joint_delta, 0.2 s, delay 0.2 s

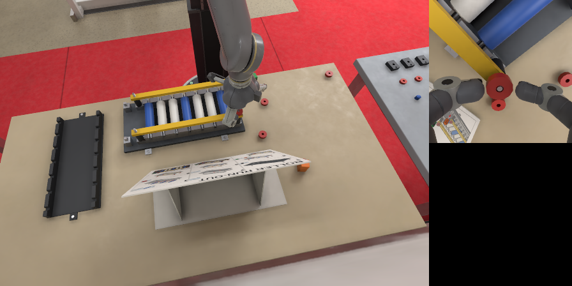R joints 20 44 26 107 -35 45 -134, 563 28 945, -8 6 -99, -78 61 10, 33, tips 0 -30 158, 30 119 162, 0 27 161, -30 122 159. Torso joints 881. Base. Camera 988 -84 1594, -44 2 -90, 11 99 -3

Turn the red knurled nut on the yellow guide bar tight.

R511504535517395492274501t500500500i500502498m500500500r500503497 B500500500
